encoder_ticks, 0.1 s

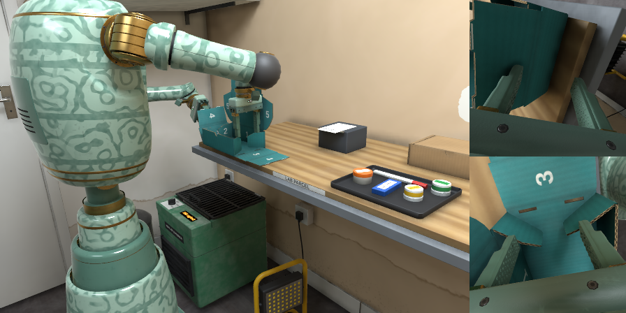R joints 76 34 -83 98 107 -108 14, 474 -155 90, 0 -2 -100, -99 11 0, 72. L joints 49 32 -49 74 132 -86 35, 500 99 77, -12 -84 -54, 6 53 -84, 58. Torso joints 348. Base. Camera -337 -1040 396, 61 73 -31, 75 -66 -5
2915,2440,1108,3164,3266,817,2203,72,2607,2412,1486,2887,3545,1073,2445,58,348,0,0,2048

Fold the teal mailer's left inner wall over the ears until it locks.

2906,2438,1108,3154,3264,823,2190,72,2612,2386,1472,2917,3509,1108,2478,58,348,0,0,2048
